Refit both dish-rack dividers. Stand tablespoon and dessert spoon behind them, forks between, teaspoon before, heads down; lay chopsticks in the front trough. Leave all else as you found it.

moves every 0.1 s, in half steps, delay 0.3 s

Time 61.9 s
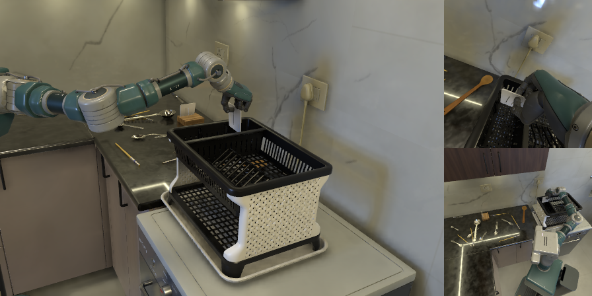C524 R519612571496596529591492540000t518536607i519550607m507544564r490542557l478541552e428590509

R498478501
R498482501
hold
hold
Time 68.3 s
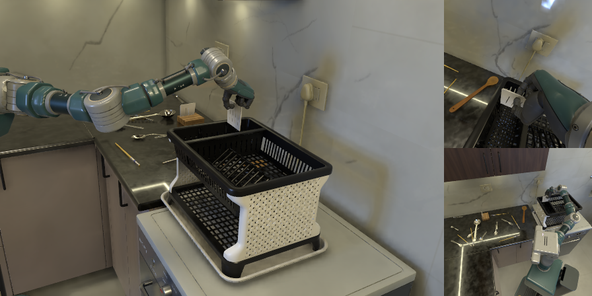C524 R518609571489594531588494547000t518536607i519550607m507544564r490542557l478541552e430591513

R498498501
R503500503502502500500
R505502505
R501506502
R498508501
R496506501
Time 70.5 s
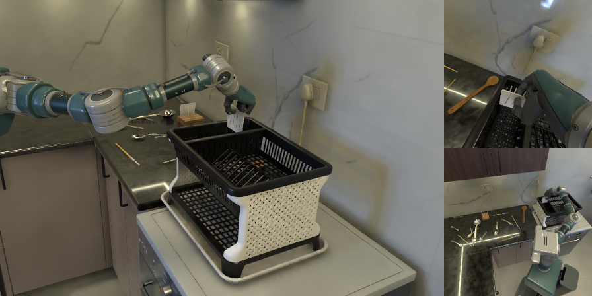C524 R520614572489594533588494546000t517536607i520550607m507544564r490542557l478541552e430592513

R496510501500496500500
R494510500500496500500
R494510500500496500500
R496510501500496500500
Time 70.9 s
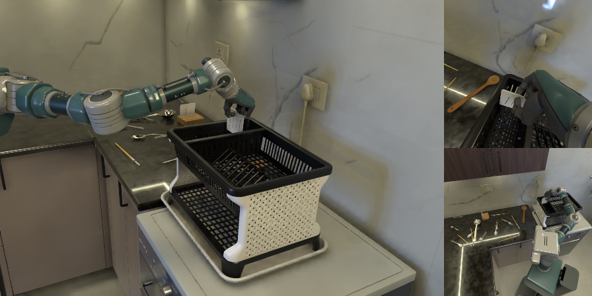C524 R519616572489594533587494548000t517536607i520550607m507544564r490542557l478541552e430593512

R496510501
R498510501500500500500
R498510501498504500500
R498510501500506500500
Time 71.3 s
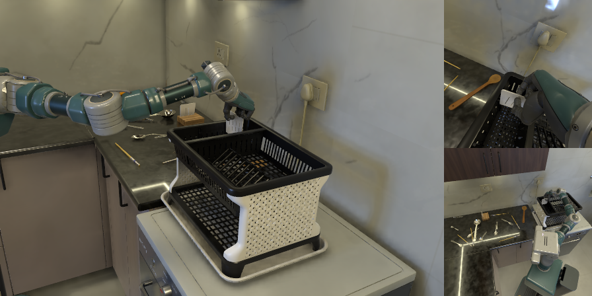C524 R519619572488594533586494551000t517536607i520550607m507544564r490542557l478541552e430594512

R500510502500508500500
R500510502500510500500
R500510502500510500500
R500508502498508500500
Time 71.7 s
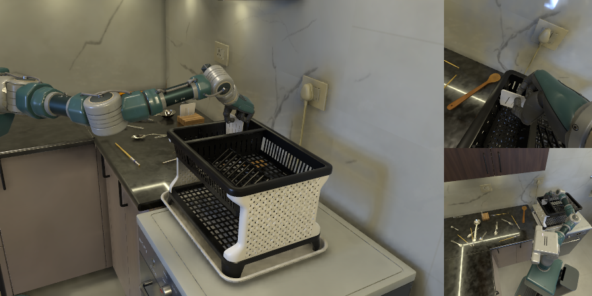C524 R519621572488594533587494549000t517536607i520550607m507544564r490542557l478541552e430594511

R500510502498506500500
R500510502498504500500
R497510503
R495510503499498498500
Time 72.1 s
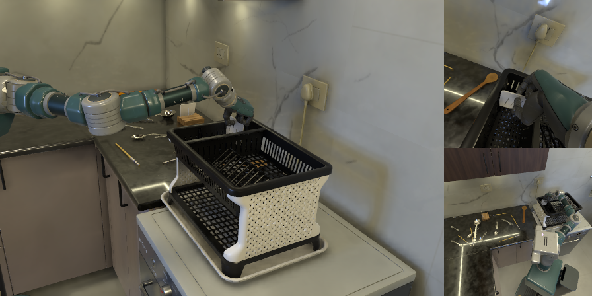C524 R520624573490594533590494543000t517536607i520550607m507544564r490542557l478541552e429593510

R493510502497496497500
R493510502497494497500
R496510501498494500500t502504499
R496510501498496500500
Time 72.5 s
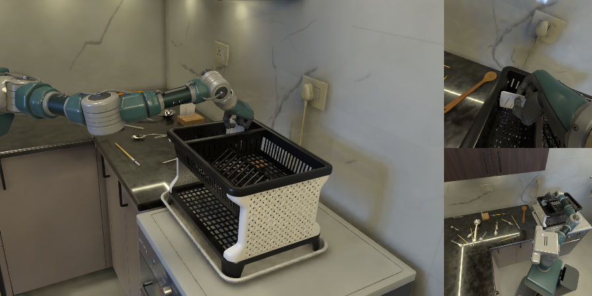C524 R520626573491594532590494542000t516536607i520550607m507544564r490542557l478541552e428593509

R496510501
R496510501498498500500
R496510501
R498498501500500500500
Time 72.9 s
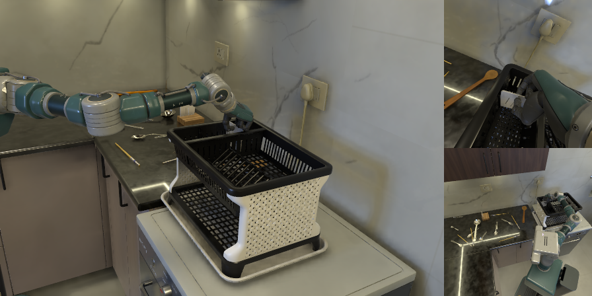C524 R519628573491595530589494546000t517536607i520550607m507544564r490542557l478541552e429594509

hold
hold
hold
hold
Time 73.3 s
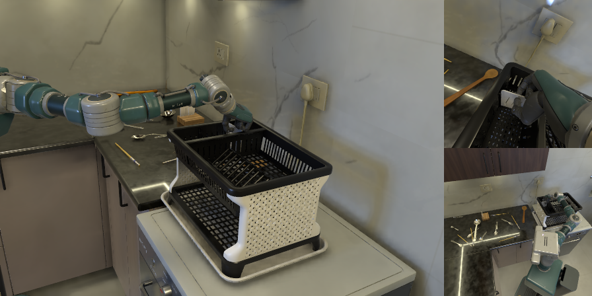C524 R519629572492595529588494547000t517536607i520550607m507544564r490542557l478541552e429594509

hold
R495486503
R495474503
R496470501
